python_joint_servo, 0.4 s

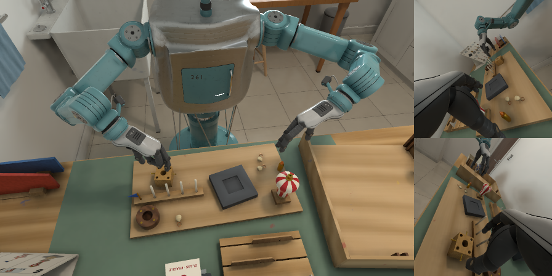R joints 69 49 -31 109 86 -84 -14, 538 -211 111, 3 6 -100, 50 86 7, 42, tips 15 7 124, 15 85 125, 6 43 74. L joints 88 60 -59 104 111 -62 -32, 541 190 133, 8 -24 -97, -33 91 -26, 96, tips 15 12 123, 21 -106 124, 4 -106 125. Torso joints 159. Base. Camera 942 -124 668, -64 10 -76, 16 99 -1
right.servo_j([1.205, 0.857, -0.539, 1.895, 1.494, -1.470, -0.249])
right.gripper.move(0.042)
right.move_thumb(0.015, 0.007, 0.124)
right.move_index(0.015, 0.085, 0.125)
right.move_middle(0.006, 0.043, 0.074)
left.servo_j([1.531, 1.054, -1.028, 1.824, 1.941, -1.074, -0.560])
left.gripper.move(0.096)
left.move_thumb(0.015, 0.012, 0.123)
left.move_index(0.021, -0.106, 0.124)
left.move_middle(0.004, -0.106, 0.125)
torso.move(0.159)
base.move(0.000, 0.000, 0.000)

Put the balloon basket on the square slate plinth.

right.servo_j([1.257, 0.753, -0.615, 1.739, 1.549, -1.555, -0.519])
right.move_index(0.015, 0.086, 0.125)
right.move_middle(0.006, 0.044, 0.073)
